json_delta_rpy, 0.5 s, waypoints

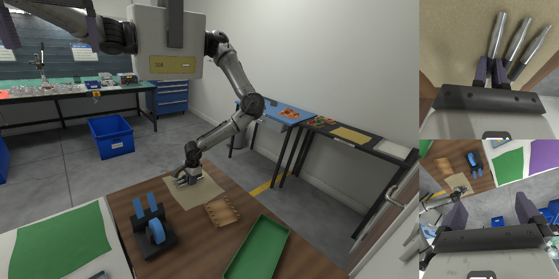R 530 -341 616, 0 0 -100, 0 -100 0, 94. L 298 15 15, 0 0 -100, -99 -14 0, 14. Base. Camera 938 -286 644, -75 45 -48, 47 88 8

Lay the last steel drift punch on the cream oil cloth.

{"right": {"position": {"x": -43.9, "y": 39.1, "z": -80.9}, "rotation": {"roll": -0.1, "pitch": 0.0, "yaw": 14.0}, "grip": 0.46}, "left": {"position": {"x": -15.2, "y": 8.4, "z": 30.8}, "grip": 0.31}, "base": {"forward": -0.1, "left": -0.1, "turn_left": 0.0}}
